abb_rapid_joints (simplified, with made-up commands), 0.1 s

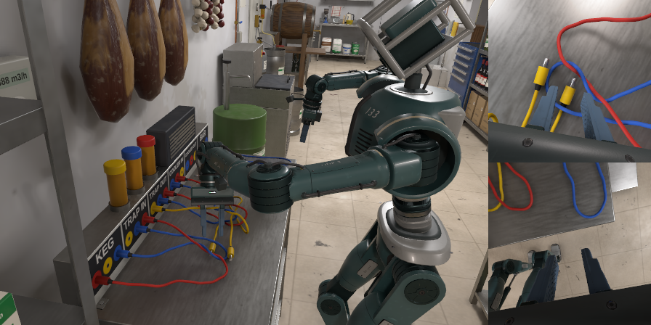R joints 75 102 -74 138 89 -82 36, 290 -376 140, 14 1 -99, 0 -100 -1, 32. L joints 82 27 -94 82 77 -105 162, 494 198 62, -11 39 -91, 96 30 1, 32. Torso joints 439. Base. Camera 273 1003 647, 16 -90 -42, -98 -19 3
T_ROB_R: MoveAbsJ [74.9,102.5,-73.7,137.5,89.1,-81.9,35.6], v10, fine, tool0;
T_ROB_R: g_MoveTo 32.3;
T_ROB_L: MoveAbsJ [82.4,26.7,-93.5,81.7,76.7,-104.9,162.5], v10, fine, tool0;
T_ROB_L: g_MoveTo 32.3;
Set_torso [438.7];
Set_base [0.0,0.0,0.0];

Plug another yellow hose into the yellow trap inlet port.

T_ROB_L: MoveAbsJ [82.4,26.8,-93.5,81.8,76.5,-104.9,162.3], v10, fine, tool0;
Set_base [0.1,0.0,0.0];
